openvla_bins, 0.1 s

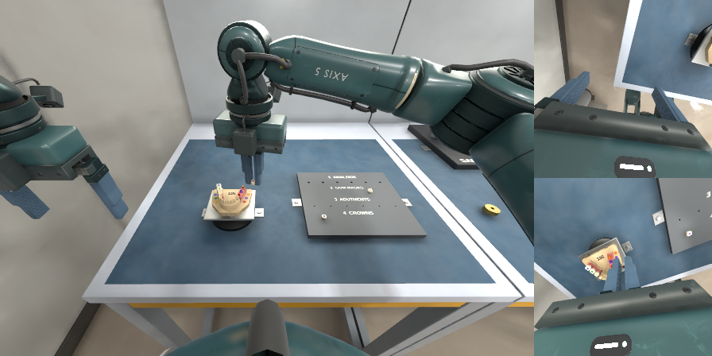R -26 -2 392, 0 78 63, 98 13 -17, 8. L -276 45 295, 0 77 64, 100 0 0, 110. Base. Head 0 40. Camera 347, 0 -77 -64

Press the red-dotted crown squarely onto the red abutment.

122 130 128 128 131 131 1 128 128 128 128 128 128 255 128 128 128 128 128
